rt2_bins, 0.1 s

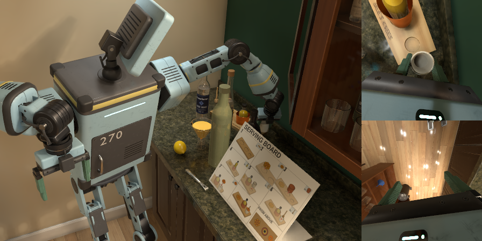R 366 -338 1240, 0 0 -100, 0 100 0, 110. L 206 749 937, -34 25 -91, 59 81 0, 49. Base. Camera 1114 -587 1891, -65 56 -52, 64 77 2

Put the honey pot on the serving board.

0 128 128 128 128 128 128 0 121 127 128 128 128 142 164 128 128 128
